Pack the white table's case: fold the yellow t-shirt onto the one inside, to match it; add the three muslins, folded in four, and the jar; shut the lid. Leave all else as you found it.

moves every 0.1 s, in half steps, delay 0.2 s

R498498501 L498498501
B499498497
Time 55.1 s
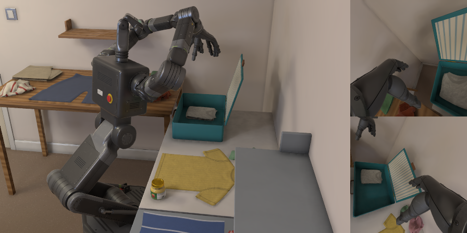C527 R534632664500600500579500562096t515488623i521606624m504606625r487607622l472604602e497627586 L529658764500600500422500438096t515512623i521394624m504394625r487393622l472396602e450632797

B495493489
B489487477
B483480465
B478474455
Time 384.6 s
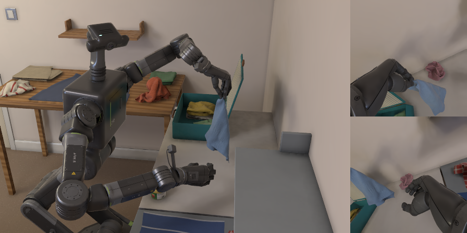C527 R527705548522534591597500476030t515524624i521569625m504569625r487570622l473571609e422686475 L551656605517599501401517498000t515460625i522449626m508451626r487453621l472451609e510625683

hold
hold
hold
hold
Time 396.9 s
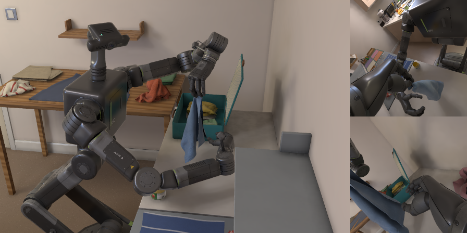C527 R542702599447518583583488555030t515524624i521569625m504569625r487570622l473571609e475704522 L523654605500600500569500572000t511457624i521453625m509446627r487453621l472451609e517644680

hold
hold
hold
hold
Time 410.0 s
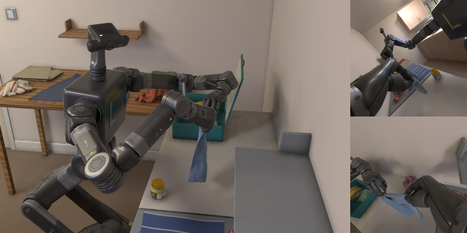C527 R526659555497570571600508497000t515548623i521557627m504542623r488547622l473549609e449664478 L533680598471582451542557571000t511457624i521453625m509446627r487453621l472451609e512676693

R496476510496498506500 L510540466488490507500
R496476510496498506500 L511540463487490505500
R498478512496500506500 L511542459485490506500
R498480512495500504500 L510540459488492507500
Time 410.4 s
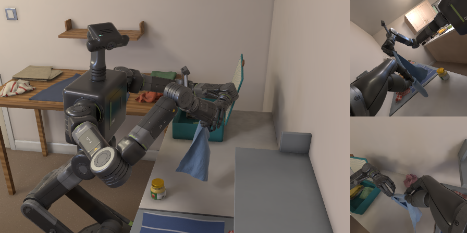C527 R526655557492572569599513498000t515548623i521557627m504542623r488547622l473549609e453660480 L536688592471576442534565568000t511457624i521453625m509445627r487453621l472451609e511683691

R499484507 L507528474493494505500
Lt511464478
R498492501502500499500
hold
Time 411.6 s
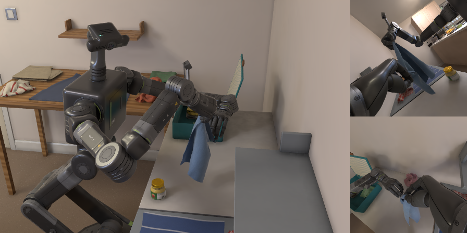C527 R526652558490573568599515498000t515548623i521557627m504542623r488547622l473549609e457657482 L538694585471571435528571565000t511457622i521447624m505439626r487438623l471437611e510690686

Lt500504500m500499500
Lt499499500
hold
hold
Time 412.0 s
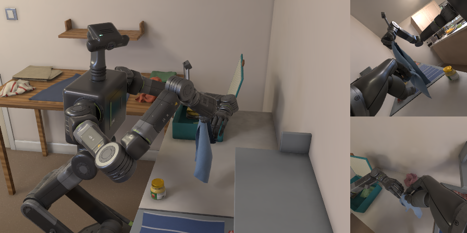C527 R526652558490573568599515498000t515548623i521557627m504542623r488547622l473549609e457657482 L538694585471571436528571565031t515477624i521431625m504430625r487430622l472429609e510690686

hold
L499498503
hold
L500496504
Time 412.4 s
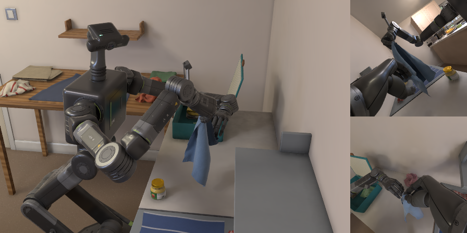C527 R526652558490573568599515498000t515548623i521557627m504542623r488547622l473549609e457657482 L538694585471571436529571565030t515476624i521431625m504431625r487430622l472429609e510690686

hold
hold
L499498503
hold
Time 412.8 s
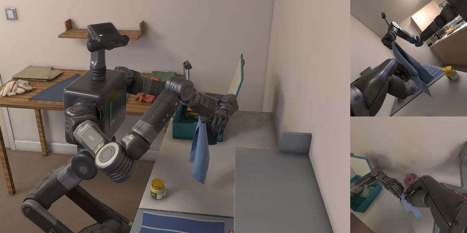C527 R526652558490573568599515498000t515548623i521557627m504542623r488547622l473549609e457657482 L538694585471571436528571565030t515476624i521431625m504431625r487430622l472429609e510690686

hold
L498498501
hold
hold
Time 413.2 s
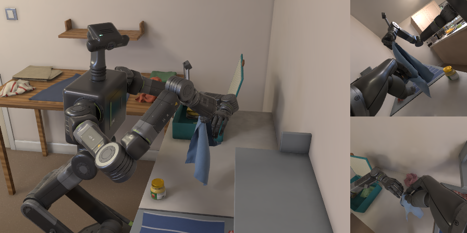C527 R526652558490573568599515498000t515548623i521557627m504542623r488547622l473549609e457657482 L538694586471571436529571565030t515476624i521431625m504431625r487430622l472429609e510690686

hold
L503492512499490509500
L506488526500480517500
L508486531500472522500e479498554
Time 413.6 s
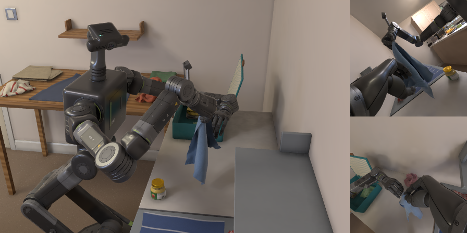C527 R526652558490573568599515498000t515548623i521557627m504542623r488547622l473549609e457657482 L538694585471571436528571565030t515476624i521431625m504431625r487430622l472429609e510690686

L505488528501472523500
L503494525502472525500
L502498521502474525500
L500498517502474525500
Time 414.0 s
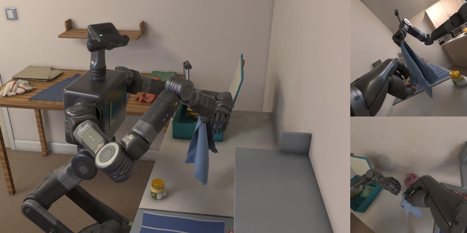C527 R526652559490573568599515498000t515548623i521557627m504542623r488547622l473549609e457657482 L540692591472567431505573568030t515476624i521431625m504431625r487430622l472429609e507689694

L500500515502474525500
L500500515502474525500
L498502516502474525500
L497502514502474525500
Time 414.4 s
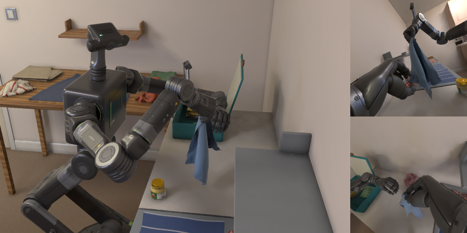C527 R526652558490573568599515498000t515548623i521557627m504542623r488547622l473549609e457657482 L540692594474563427481571568030t515476624i521431625m504431625r487430622l472429609e502690702

L496502512503474525500
L496504510503476525500
L495504509502476525500
L494508507502474525500
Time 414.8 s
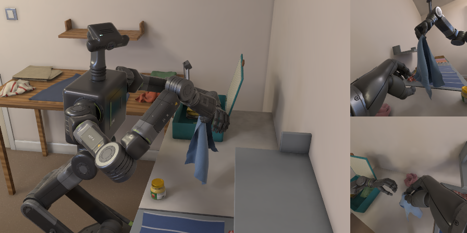C527 R526652559490573568599515498000t515548623i521557627m504542623r488547622l473549609e457657482 L540692596477560424457564564030t515476624i521431625m504431625r487430622l472429609e498688710

L493508505503476523500
L494504502502484514500
hold
hold
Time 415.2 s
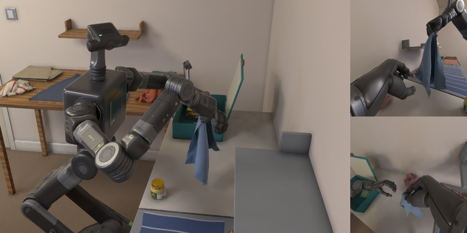C527 R526652559490573568599515498000t515548623i521557627m504542623r488547622l473549609e457657482 L539694597480557421438555556030t515476624i521431625m504431625r487430622l472428609e495683715

hold
hold
hold
L498498501
hold
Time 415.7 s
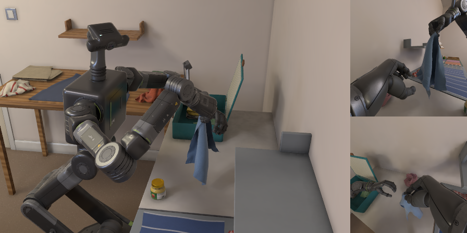C527 R526653558490573568599515498000t515548623i521557627m504542623r488547622l473549609e457657482 L539694597480557420436554555030t515476624i521431625m504431625r487430622l472429609e495681716

hold
hold
hold
hold
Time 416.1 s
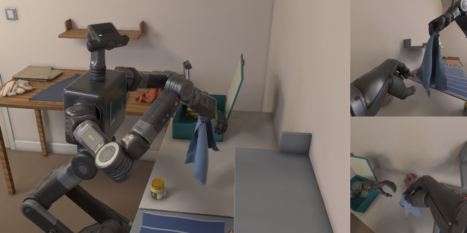C527 R526652559490573568599515498000t515548623i521557627m504542623r488547622l473549609e457657482 L540694597480557421436554555030t515476624i521431625m504431625r487430622l472428609e495681716

hold
hold
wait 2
R497496497500488500500 L499498498500500506500
R497496497500476500500 L499498498500500511500e507486497
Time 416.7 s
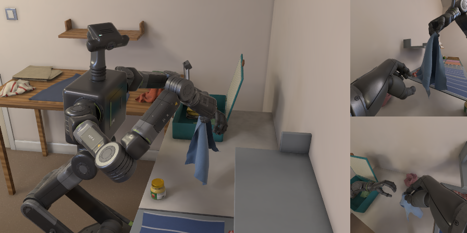C527 R526652558490573568599515498000t515548623i521557627m504542623r488547622l473549609e457657482 L540694597480557421436554555030t515476624i521431625m504431625r487430622l472428609e495681716

R496496495500470500500 L500498496502502514500
R496498495500470500500 L501498497502502514500
R494498496500470500500 L500498496502502514500
R495498498500470500500 L501498497502500514500
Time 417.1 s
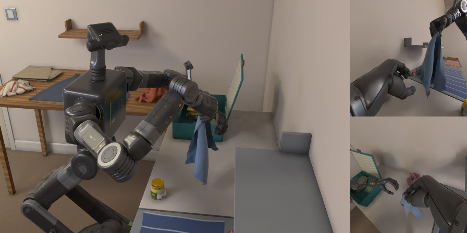C527 R525652558481573566598515511000t515548623i521557627m504542623r488547622l473549609e458658483 L540694597476556421433550555030t515476624i521431625m504431625r487430622l472428609e496679715

R495496498500470500500e521498515 L500498496502502514500
R495496498500468500500 L500498496502502514500
R495496498500468500500 L500498496502502514500
R495498498500470500500 L500498496502500514500
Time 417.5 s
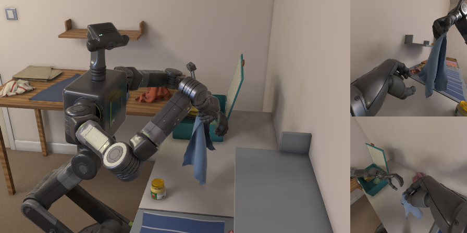C527 R524652557468573561594516530000t515549623i521557627m504542623r488547622l473549609e462659486 L540694596470554422429542556030t515476624i521431625m504431625r487430622l472429609e498677714

R495498498500470500500t505534479 L500498496501500513500
R495496498500470500500 L499498496501502513500
R495496498499470498500 L499498498500502515500
R495496498499470498500 L501498497500500515500
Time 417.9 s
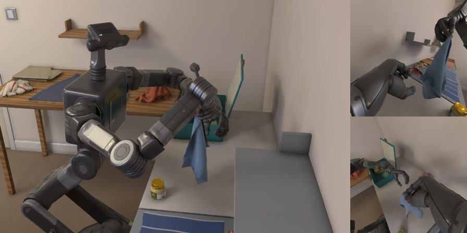C527 R523652556456572553586516549000t515549623i521557627m504542623r488547622l473549609e467659489 L540694595464552422426535557030t515476624i521431625m504431625r487430622l472429609e499676713

R495498498498470501500 L500498496502500514500
R495496498498470501500 L500498496501502513500e507504491
R495498498500470500500 L500498496502502514500
R493496499500468500500 L500500496502502514500
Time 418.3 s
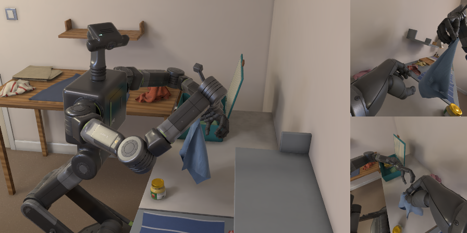C527 R522652555447573543574516566000t515549623i521557627m504542623r488547622l473549609e472658494 L540694595459548423423527558030t515476624i521431625m504431625r487430622l472429609e500676712

R493496499500468500500e522486528 L500496496502500514500
R493496499500470500500e518476523 L499498496502502514500
R493498499500470500500e515470520 L499498496502502514500
R493496499500472500500 L500500496501502513500
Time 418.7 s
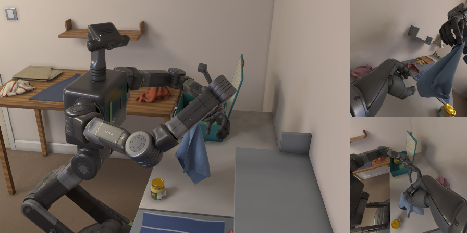C527 R521651554439573531558516580000t515549623i522557627m504543623r488547622l473549609e477656499 L541694594453544424422519559030t515476624i521431625m504431625r487430622l472429609e502676710

R495498498500480500500e510478515 L499500496501500508500
hold
L498496501
hold
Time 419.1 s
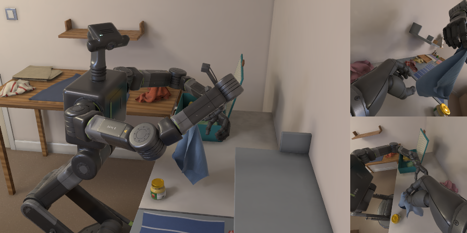C527 R520651554434572519543516589000t515550623i522557627m504542623r488547622l473549609e479651503 L541694593449541424421512560030t515476624i521431625m504431625r487430622l472429609e503675709

hold
hold
hold
hold
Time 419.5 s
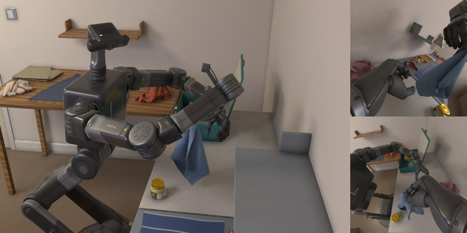C527 R520651553434573519543516589000t515550623i522557627m504542623r488547622l473549609e479651503 L541694593449541424421511560030t515476624i521431625m504431625r487430622l472428609e503675709

hold
hold
hold
hold
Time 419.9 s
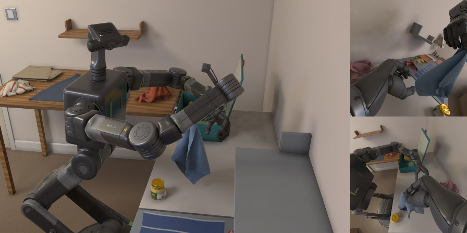C527 R520651553434572519543516589000t515550623i522557627m504542623r488547622l473549609e479651503 L541694593449541424421511560030t515476624i521431625m504431625r487430622l472429609e503675709

hold
hold
hold
hold
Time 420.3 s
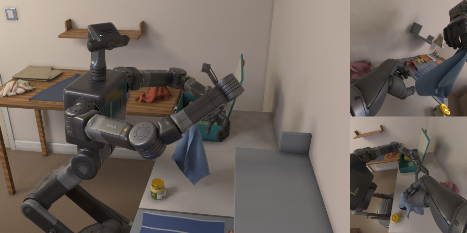C527 R520651553434572519543516589000t515550623i522557627m504542623r488547622l473549609e479651503 L541694593449541424421511560030t515476624i521431625m504431625r487430622l472429609e503675709

hold
hold
hold
hold
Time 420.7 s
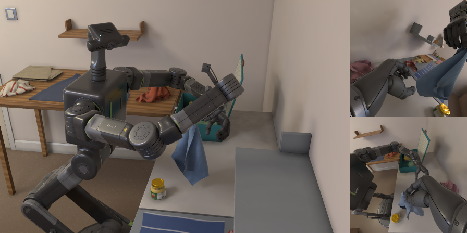C527 R520651553434572519543516589000t515550623i522557627m504542623r488547622l473549609e479651503 L541694593449541424421511560030t515476624i521431625m504431625r487430622l472429609e503675709

hold
hold
hold
hold
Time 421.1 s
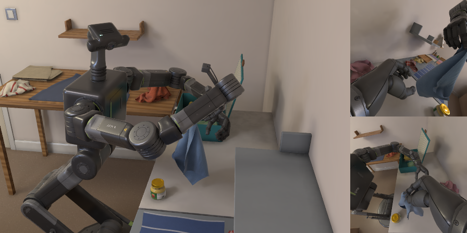C527 R520651553434572519543516589000t515550623i522557627m504542623r488547622l473549609e479651503 L541694593449541424421511560030t515476624i521431625m504431625r487430622l472428609e503675709

hold
hold
hold
hold
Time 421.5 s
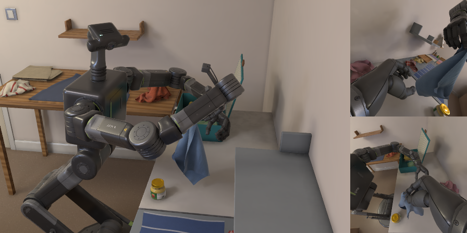C527 R520651553434572519543516589000t515550623i522557627m504542623r488547622l473549609e479651503 L541694593449541424421511560030t515476624i521431625m504431625r487430622l472428609e503675709

hold
hold
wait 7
L493498492503508507500t500501500i500499500m500499500r500499500l500498500
L487498484506516515500t500502500i500498500m500498500r500498500
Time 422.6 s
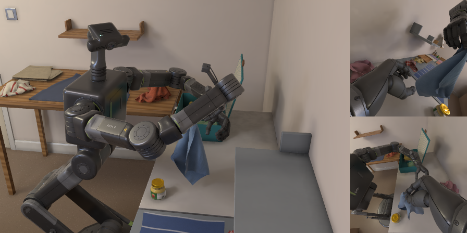C527 R520651553434572519543516589000t515550623i522557627m504542623r488547622l473549609e479651503 L541694593449541424421511560030t515476624i521431625m504431625r487430622l472429609e503675709

L484496476507520519500e523504465
L484498476509520518500e523510461
L485498478509520518500
L485498478509520518500
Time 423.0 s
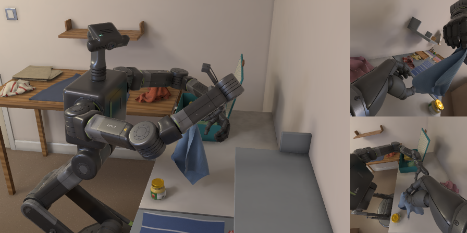C527 R520651553434573519543516589000t515550623i522557627m504542623r488547622l473549609e479651503 L539694591440539430425504566033t515477624i521429625m504429625r487428622l472427609e506675705

L485496478509520518500
L484498476510520520500
L484496476507520519500
L482498477507520519500e517514452
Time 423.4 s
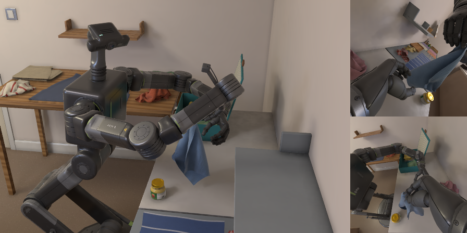C527 R520651553434572519543516589000t515550623i522557627m504542623r488547622l473549609e479651503 L536694587426534442435490576034t515478624i521429625m504429625r487428622l472427609e510675697

L483498479509518518500e517516450
L483500479510518520500
L485496478509520518500
L482498477507520519500e513514441
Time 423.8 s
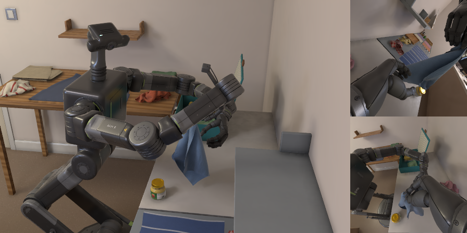C527 R520651553434572519543516589000t515550623i522557627m504542623r488547622l473549609e479651503 L532694583415527454448478583034t515478624i521429625m504429625r487428622l472427609e514677688

L482498477507520519500e510516440
R498498501 L483500479507518519500e507518443
L488498487506512510500e506508461
hold
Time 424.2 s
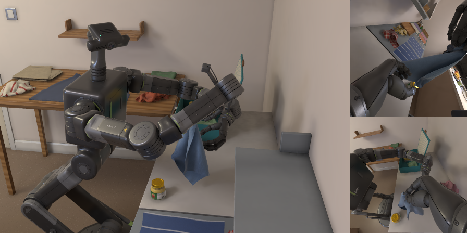C527 R520651553434573519543516589000t515550623i522557627m504542623r488547622l473549609e479650503 L529693579407518467463467587034t515478624i521429625m504429625r487428622l472427609e516679678

L498498501
L498498501500500500500
hold
hold
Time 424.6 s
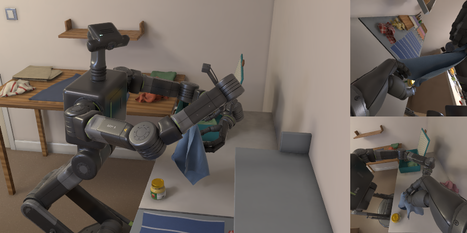C527 R520651553434573519543516589000t515550623i522557627m504542623r488547622l473549609e479650503 L528693577405514473469463588034t515478624i521429625m504429625r487428622l472427609e517680673

hold
hold
hold
hold
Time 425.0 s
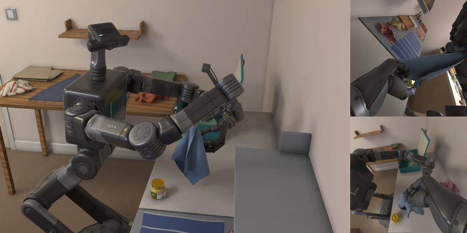C527 R520651553434572519543516589000t515550623i522557627m504542623r488547622l473549609e479650503 L528693577405514473470463588034t515478624i521429625m504429625r487428622l472427609e517680673

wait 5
L488502496
L475506491
L466508486
L466506486
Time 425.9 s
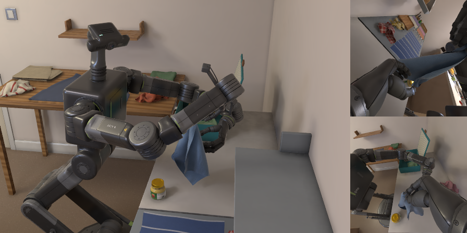C527 R520651553434572519543516589000t515550623i522557627m504542623r488547622l473549609e479650503 L527693577405514473470463588034t515478624i521429625m504429625r487428622l472427609e517680673

L467504487
L468504489
L466504490
L467504492
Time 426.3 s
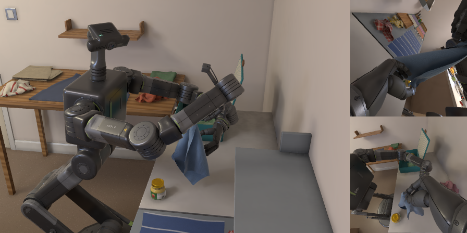C527 R520651553434572519543516589000t515550623i522557627m504542623r488547622l473549609e479650503 L520695574405514473470463588034t515478624i521429625m504429625r487428622l472427609e516682674

L465502493
L467502494e499502507
L477500496e500498504
hold
